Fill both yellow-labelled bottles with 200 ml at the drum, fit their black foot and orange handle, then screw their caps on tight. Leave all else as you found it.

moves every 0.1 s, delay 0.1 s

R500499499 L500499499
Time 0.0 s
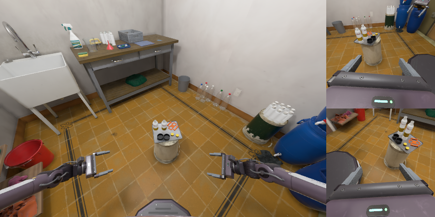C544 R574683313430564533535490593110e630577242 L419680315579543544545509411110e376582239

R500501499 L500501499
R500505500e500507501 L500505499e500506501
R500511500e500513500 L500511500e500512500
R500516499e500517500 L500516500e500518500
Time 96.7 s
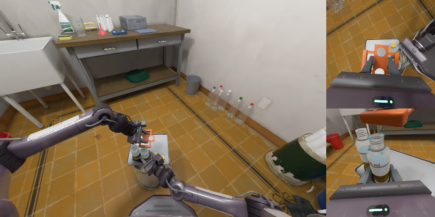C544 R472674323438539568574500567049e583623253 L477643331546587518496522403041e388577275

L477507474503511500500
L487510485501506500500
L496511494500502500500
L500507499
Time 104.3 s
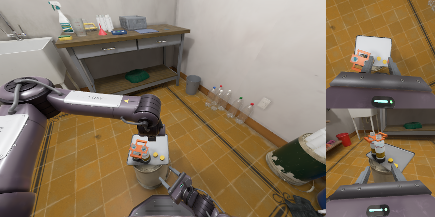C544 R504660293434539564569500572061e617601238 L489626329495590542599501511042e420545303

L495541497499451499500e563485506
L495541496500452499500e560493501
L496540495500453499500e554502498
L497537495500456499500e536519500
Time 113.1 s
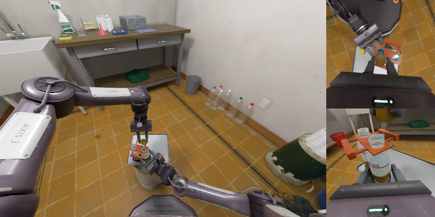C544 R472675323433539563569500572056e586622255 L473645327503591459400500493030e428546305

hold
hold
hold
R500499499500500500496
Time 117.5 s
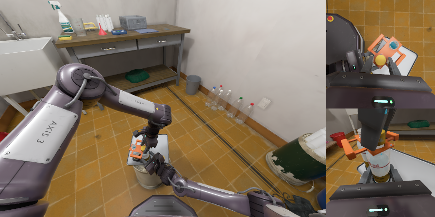C544 R472675323433539563569500572049e585622255 L473652321463591482456500590042e451539306

hold
L500500498502493496500e489498500
L501500498505484492500
L501500498508476489500
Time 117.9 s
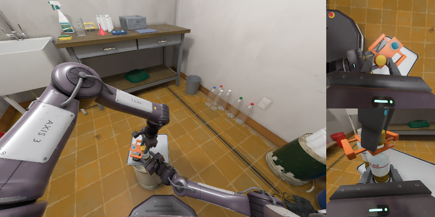C544 R472674323433539563569500572049e585622255 L473652321468593481450500586042e448538306

L501501499511469487500e442512496
L501500500513466488500
L500500501514467490500
L501499501512473492500
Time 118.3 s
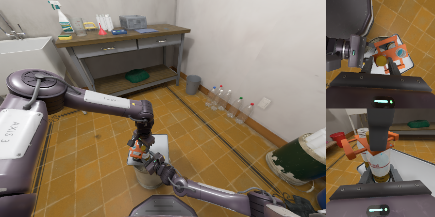C544 R472674323433539563569500572049e586622255 L474652321492599490416499554042e426541303

L500499500509481495482
L499499500505490498500
hold
hold
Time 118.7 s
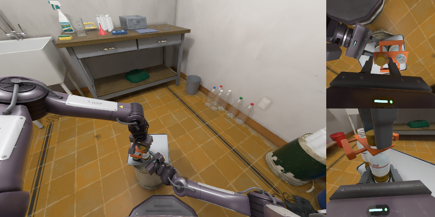C544 R472674323433539563569500572049e586622255 L474652321500600500405500532037e415543300

L501500499500500500500
hold
L501500499500500500491
hold
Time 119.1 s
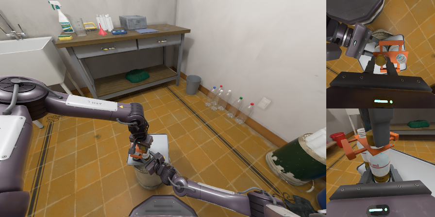C544 R472674323433539563569500572049e586622255 L474652321500600500405500532030e415543300

hold
L500500499500512500500
L500501499500526500500
L500501499500538500500e506491501
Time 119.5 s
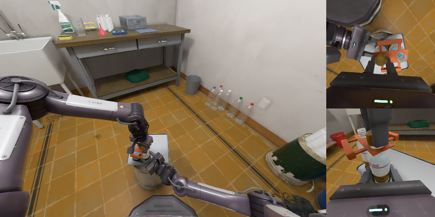C544 R472674323433539563569500572049e586622255 L474652321500600500410500544030e415543300

L500501499500547500500
L500501499500552500500
L500501499500553500500e504497501
L500501499500552500500
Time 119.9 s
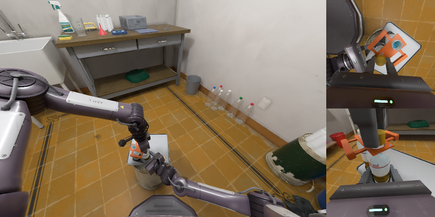C544 R472674323433539563569500572049e586622255 L474652321500600500461500592030e418539300

L500501499500552500500e501504501
L501501499500553500500
L500501499500552500500e501504501
L500501499500552500500
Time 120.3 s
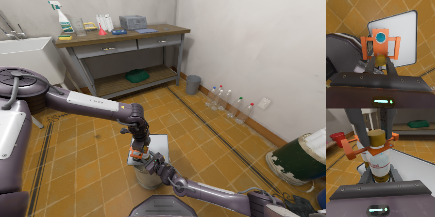C544 R472674323433539563569500572049e586622255 L474653321500600500538500592030e418538300

L500501499500552500500e498502500
L500501499500552500500
L500501499500552500500e501505501
L500501499500553500500
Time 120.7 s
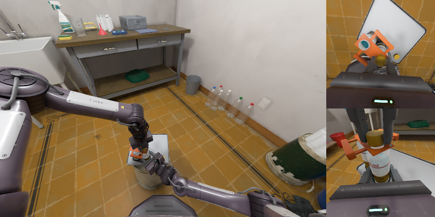C544 R472674323433539563569500572049e586622255 L474653321500600500593500538030e418538300

L500501499500553500500e501504501
L500501499500552500500
L500501499500552500500e501505501
L500501499500552500500
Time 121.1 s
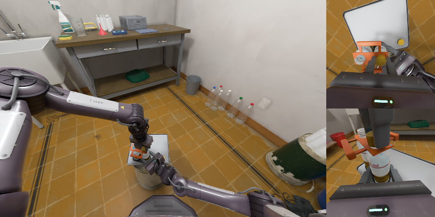C544 R472674323433539563569500572049e586622255 L474653321500600500592500460030e418539300

L500501500500552500500e502502501
L500501500500552500500
L500501499500552500500e501504501
L500501499500552500500
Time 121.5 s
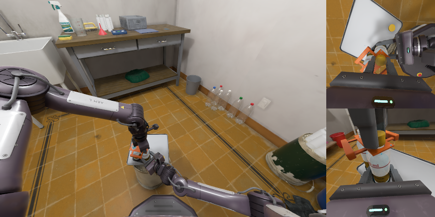C544 R472674323433539563569500572049e586622255 L474653321500600500536500407030e418538300

L500501499500552500500e501504501
L500501499500552500500
L500501499500552500500e501504501
L500501500500552500500
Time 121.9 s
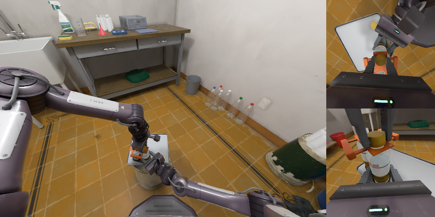C544 R472674323434539564569500572049e586622255 L474653321500600500458500409030e418538300

L500501500500550500500
L500501499500542500500
L500501499500531500512
L500501499500517500500
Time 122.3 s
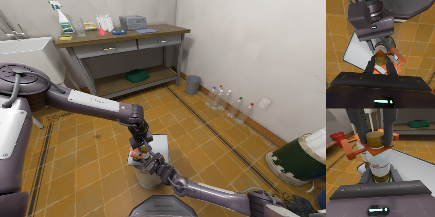C544 R472674323434539563569500572049e586622255 L474653321500600500410500456030e420536300

L500500499500506500500
hold
hold
L500500500
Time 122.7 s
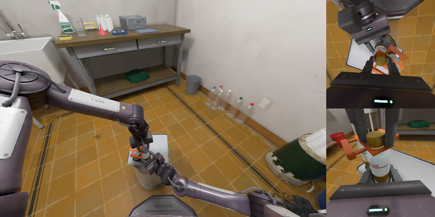C544 R472674323433539563569500572049e586622255 L474653321500600500406500465042e421535300

hold
hold
L500499499500490500500
L500499499501478500500
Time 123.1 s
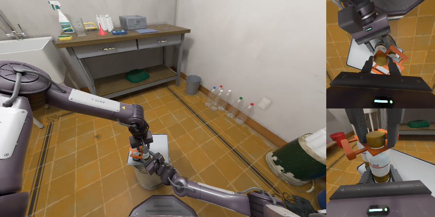C544 R472674323433539563569500572049e586622255 L474653321500600500407500463042e421535300

L500499499501467500500
L500499499500460500500
L500499500500457500500
L500500500500457500500
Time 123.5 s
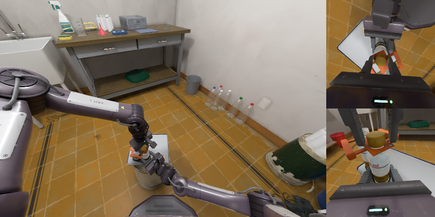C544 R472674323433539563569500572049e586622255 L474653321500600500438500421042e418539300

L500499499500457500500
L500499499500457500500
L501500500500456500500
L501500500500458500500
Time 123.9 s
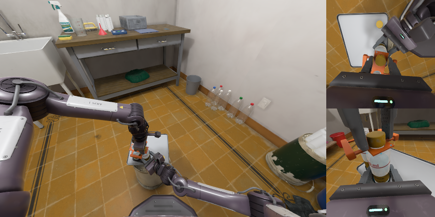C544 R472674323433539563569500572049e586622255 L474653321500600500500500400042e415544300

L500499499500465500500
L500499499501474500482
L500499499501486500500
hold
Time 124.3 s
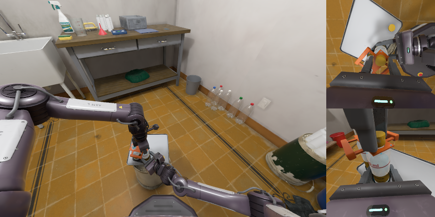C544 R472674323433539563569500572049e586622255 L474653321500600500546500411042e413548299

hold
hold
hold
hold
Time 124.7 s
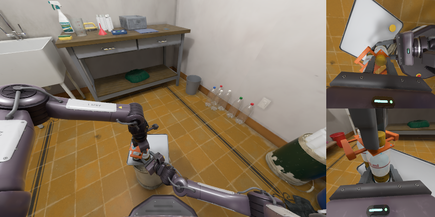C544 R472674323433539563569500572049e586622255 L474653321500600500547500412030e413548299

L500500499500500500492
hold
hold
L501500499500509500500e506495502
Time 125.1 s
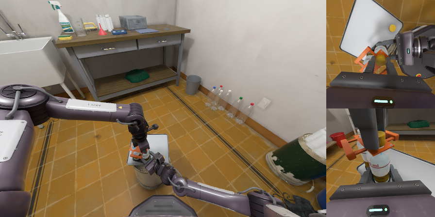C544 R472674323433539563569500572049e586622255 L474653321500600500547500412030e413548299

L501500499500519500500
L500500499500528500500
L500500499500534500500
L500500500500537500500
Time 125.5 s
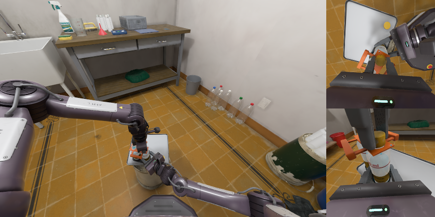C544 R472675323434539564569500572049e586622255 L474653321500600500516500401030e414546300

L500500500500537500500
L500500500500533500500
L500500499500528500500
L500500499500523500500
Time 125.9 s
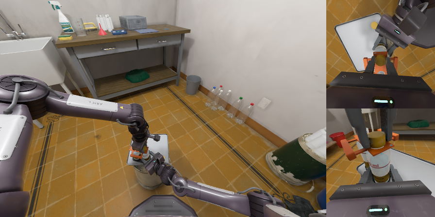C544 R472675323434540564569500572049e586622255 L474653321500600500464500407030e416543300

L500500499500520500500
L500500499500519500500
L500500499500519500500
R500500499501499500508 L500500500500519501500
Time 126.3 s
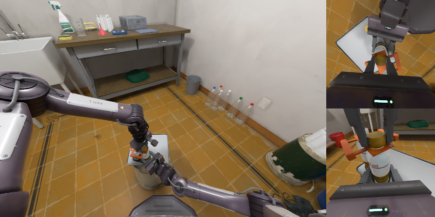C544 R472675323434539564570500572048e585622255 L474653321500600500438500421030e417541300

R501500499501499500507 L500500500500519501500e509494502
R500499499500500500500 L500499499500499500500
R500499500
hold
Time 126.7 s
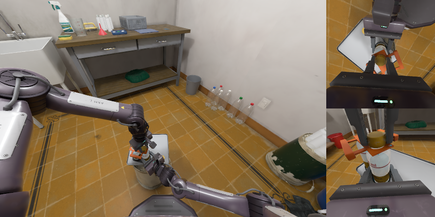C544 R472674323435539565571500571049e585622254 L474653321500600500431500427029e418539300

hold
hold
R500499500500500500510 L501499499500499500512
R500499500500500500509
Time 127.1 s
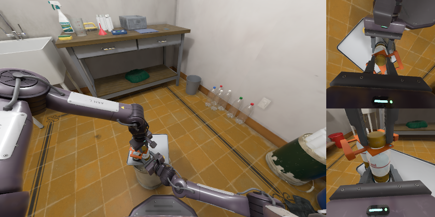C544 R472674323435539565570500571048e585622254 L474653321500600500432500427029e418539300

hold
hold
hold
hold
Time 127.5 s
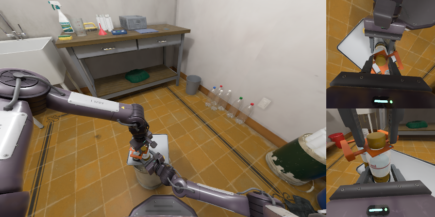C544 R472674323435539565570500571058e585622255 L474653321500600500432500426041e418539300

hold
hold
R508499492 L500491500
R516497485500500499484 L500484500499499499500
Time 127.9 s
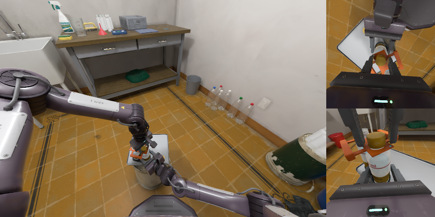C544 R472674323435539565570500571057e585622255 L474653321500600500432500426041e418539300

R520495483498500498500 L502485500497497496500
R521491487495501496500 L503490499494494493519
R526484490492501492500 L505490500491489489500
R533478493488501488500 L507487500489486485500
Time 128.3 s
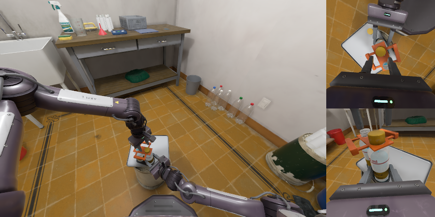C544 R482672317437546563571500571047e594619251 L475647321508599494438500422041e414538298

R537473496485501486493 L508485501489485482500
R538470499484501486504e527472514 L509485501489485481500
R535472500486501487500e520473521 L508487502491486483500
R531475500489501489500e511475527 L507489502493488485500
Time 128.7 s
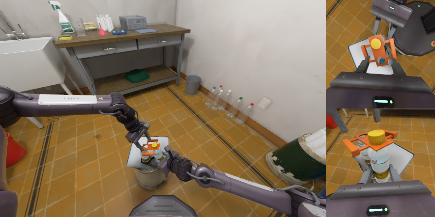C544 R498661315450571550572501570046e607608255 L479641322537591483457500409060e402543292

R528477500490501489500e503480530 L507489502494490486500
R529478500489502489500e496481535 L506488503495490486500
R530477500488502489500e493477539 L507488504496489485500
R531476500488501489500e492471539 L507488503497488485500
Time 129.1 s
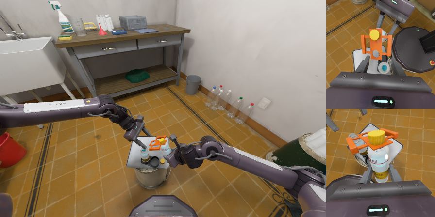C544 R510651315464585538573500568047e610598267 L481636324559579484473500404060e393548285

R529477500488501489500e494469535 L506488503497489486500
R526479499489502490500e495467530 L505489504498491487500
R524480499490502491500e499455527 L505490504499491487500
R526479499490501491500e501442524 L505489503499490486500
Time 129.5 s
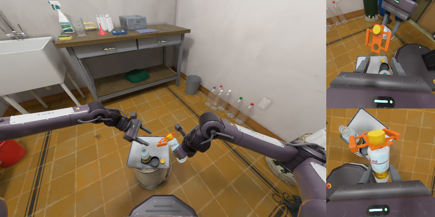C544 R522642314478595523574500567047e608585281 L484631326576565491489500401060e386554278

R529476499489501490500e501435519 L505488504499490486500
R531474498488501489500e499436513 L505487505500490485500
R528476499488502490500e496445508 L505488504500490486500
R523480499490502492500e495457504 L503491504500492489500
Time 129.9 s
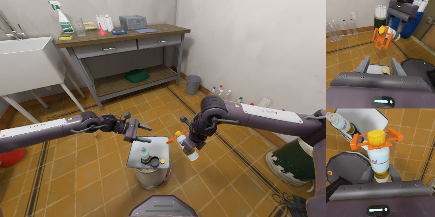C544 R535633314494600507575500566047e609559289 L486627328589546504504500400060e381559270

R515486499494501495500e494472502 L502494503501495493500
hold
hold
hold
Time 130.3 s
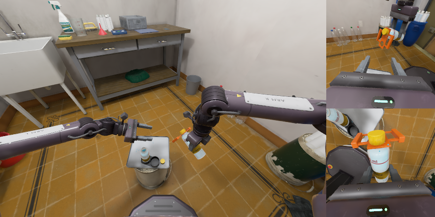C544 R540628314500600500576500565047e607547290 L487624329592539510510500401060e380562267

hold
B500500506
B501501520
B502502536
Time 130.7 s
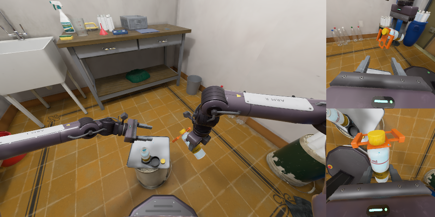C544 R540628314500600500576500565047e608547289 L487624329592539509510500401060e380562268

B502503550
B502504560
B502504565
B502504564
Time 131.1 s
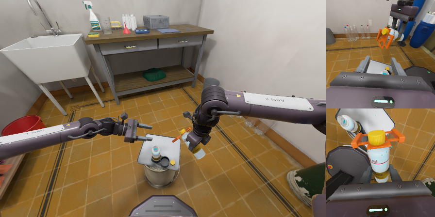C544 R540628314500600500576500565047e609547287 L487624329592539509510500401060e381562270

B502503558
B502502547
B501502533
B501501516
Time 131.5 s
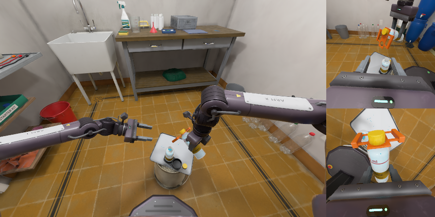C544 R540628314500600500576500565047e608547288 L487624329592538509510500401060e381562268

hold
hold
hold
hold
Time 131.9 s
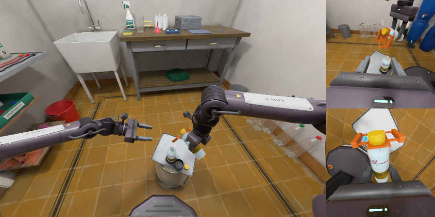C544 R540628314500600500576500565047e607547290 L487624329592539509510500401060e380562267

R500509499500493500500e497500502 L500508499
R500521499500485500500e497500503 L500519499
R500533500500477500500e496511505 L500531499
R500542500501471500500e495520506 L500539499
